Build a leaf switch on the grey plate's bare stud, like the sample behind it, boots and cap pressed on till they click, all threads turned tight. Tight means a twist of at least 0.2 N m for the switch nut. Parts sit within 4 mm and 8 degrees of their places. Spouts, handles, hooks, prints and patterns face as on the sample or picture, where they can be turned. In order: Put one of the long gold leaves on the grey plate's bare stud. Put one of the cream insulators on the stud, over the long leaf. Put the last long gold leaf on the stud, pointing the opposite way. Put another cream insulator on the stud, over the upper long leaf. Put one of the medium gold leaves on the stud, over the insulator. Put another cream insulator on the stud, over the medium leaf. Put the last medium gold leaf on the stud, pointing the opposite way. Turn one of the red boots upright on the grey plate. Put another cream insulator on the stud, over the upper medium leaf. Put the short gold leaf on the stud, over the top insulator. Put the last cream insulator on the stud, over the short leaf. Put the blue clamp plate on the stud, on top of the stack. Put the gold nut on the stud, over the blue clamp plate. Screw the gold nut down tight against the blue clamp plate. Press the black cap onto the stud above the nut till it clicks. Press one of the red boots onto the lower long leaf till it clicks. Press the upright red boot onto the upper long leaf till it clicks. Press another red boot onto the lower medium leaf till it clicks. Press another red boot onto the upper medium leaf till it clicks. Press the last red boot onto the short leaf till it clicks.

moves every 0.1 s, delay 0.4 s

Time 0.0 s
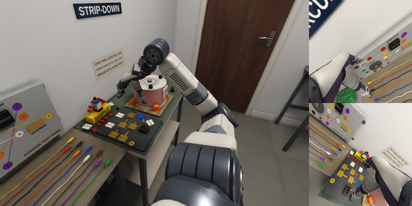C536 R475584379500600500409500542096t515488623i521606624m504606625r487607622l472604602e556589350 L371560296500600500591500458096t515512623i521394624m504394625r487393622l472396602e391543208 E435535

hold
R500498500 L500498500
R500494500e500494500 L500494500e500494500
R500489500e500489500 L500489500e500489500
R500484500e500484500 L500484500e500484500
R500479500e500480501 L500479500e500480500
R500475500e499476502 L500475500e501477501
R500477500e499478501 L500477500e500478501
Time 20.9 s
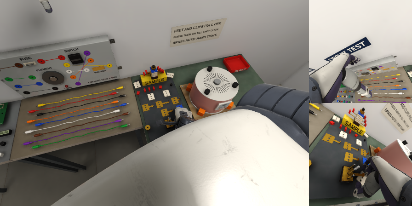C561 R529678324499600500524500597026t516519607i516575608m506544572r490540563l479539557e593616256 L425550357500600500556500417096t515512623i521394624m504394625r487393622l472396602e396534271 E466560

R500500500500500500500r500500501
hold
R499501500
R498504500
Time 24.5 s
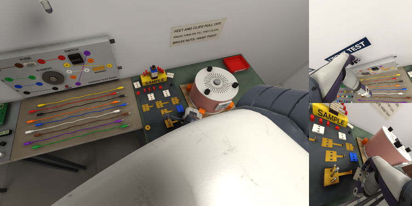C561 R537672323500600500537500593024t517521607i517573607m506545563r490542556l478542551e597612252 L425551357500600500556500417096t515512623i521394624m504394625r487393622l472396602e396534271 E466560

R469492498500463500500e519484540
R470495498500466501500e513486539
R477503499500479501500e502496524
R485509499
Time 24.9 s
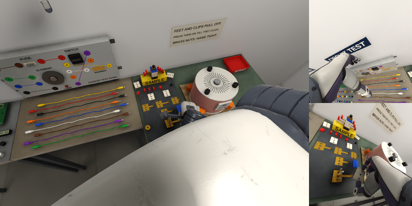C561 R528662323501600500505500600024t517521607i517573607m506545563r490542556l478542551e602609262 L425550357500600500556500417096t515512623i521394624m504394625r487393622l472396602e396534271 E466560

R492507499
R498503499500500500500
hold
hold
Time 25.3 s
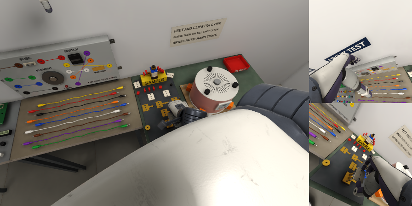C561 R518662322500600500473500596024t517521607i517573607m506545563r490542556l478542551e604607272 L425551357500600500556500417096t515512623i521394624m504394625r487393622l472396602e396534271 E466560

hold
R500501501499500501500
R500502501498500502500
R501503501
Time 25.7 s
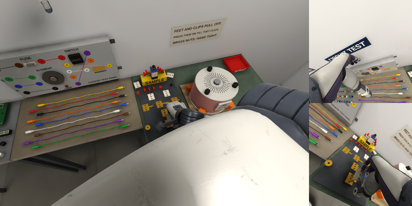C561 R517663322500600500473500596024t517521607i517573607m506545563r490542556l478542551e603608272 L425551357500600500556500417096t515512623i521394624m504394625r487393622l472396602e396534271 E466560

R501505500
R500506500
R500506500
R500505500
